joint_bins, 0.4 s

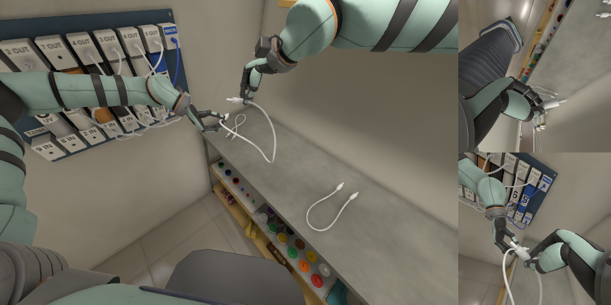R joints 117 52 -88 100 -92 56 -141, 461 25 1293, -13 26 -96, 88 47 1, 0, tips 13 31 105, 14 48 106, 6 38 52. L joints 93 69 -95 99 -36 49 -56, 500 95 1192, 35 -94 -5, 40 10 91, 1, tips 13 -32 104, 19 -48 105, 3 -43 105. Torso joints 362. Base. Head 8 46. Camera 88 13 1493, 67 10 -74, 14 -99 0

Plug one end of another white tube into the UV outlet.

127 113 129 127 123 123 131 0 128 128 128 128 128 128 128 128 128 130 176 145 147 126 144 106 1 128 128 128 128 128 128 128 128 128 128 128 128 128 128 128
